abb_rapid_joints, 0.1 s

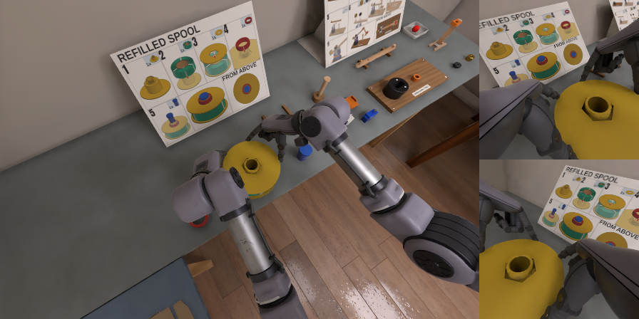R joints 41 -13 59 15 -67 -7, 675 -47 60, -12 33 -94, 95 31 -1, 72, tips 13 -14 122, 26 103 125, 5 44 68, -12 41 60, -27 39 55. L joints 37 -10 67 15 -70 -3, 667 91 60, -9 -35 -93, -98 21 1, 70, tips 13 11 123, 26 -104 125, 5 -43 68, -12 -41 61, -27 -39 55. Torso joints 545. Base. Camera 457 166 646, 35 -20 -92, -52 -86 -1
T_ROB_R: MoveAbsJ [41.4,-13.2,58.6,15.0,-67.4,-6.7], vmax, fine, tool0;
T_ROB_R: g_MoveTo 72.3;
T_ROB_R: Set_thumb [12.5,-13.8,122.0];
T_ROB_R: Set_index [25.7,102.9,125.1];
T_ROB_R: Set_middle [5.0,44.2,68.1];
T_ROB_R: Set_ring [-11.5,41.2,60.2];
T_ROB_R: Set_little [-27.3,38.6,54.7];
T_ROB_L: MoveAbsJ [37.2,-10.0,66.5,14.8,-69.7,-2.5], vmax, fine, tool0;
T_ROB_L: g_MoveTo 69.9;
T_ROB_L: Set_thumb [12.9,11.2,122.8];
T_ROB_L: Set_index [25.8,-104.0,124.9];
T_ROB_L: Set_middle [5.0,-43.4,68.5];
T_ROB_L: Set_ring [-11.5,-41.3,60.7];
T_ROB_L: Set_little [-27.4,-38.7,54.6];
Set_torso [545.2];
Set_base [0.0,0.0,0.0];

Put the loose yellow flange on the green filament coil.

T_ROB_R: MoveAbsJ [41.2,-13.4,58.5,15.0,-67.2,-6.7], vmax, fine, tool0;
T_ROB_R: g_MoveTo 57.2;
T_ROB_R: Set_thumb [16.5,-7.0,124.1];
T_ROB_R: Set_index [24.9,98.2,126.5];
T_ROB_R: Set_middle [5.0,44.3,68.1];
T_ROB_R: Set_ring [-11.5,41.3,60.2];
T_ROB_R: Set_little [-27.1,38.2,55.1];
T_ROB_L: MoveAbsJ [37.1,-10.3,66.2,14.8,-69.3,-2.4], vmax, fine, tool0;
T_ROB_L: g_MoveTo 54.7;
T_ROB_L: Set_thumb [16.6,2.0,125.5];
T_ROB_L: Set_index [24.8,-100.2,126.4];
T_ROB_L: Set_middle [5.0,-43.5,68.4];
T_ROB_L: Set_ring [-11.4,-41.3,60.6];
T_ROB_L: Set_little [-27.3,-38.7,54.5];
Set_base [0.0,-0.1,0.0];
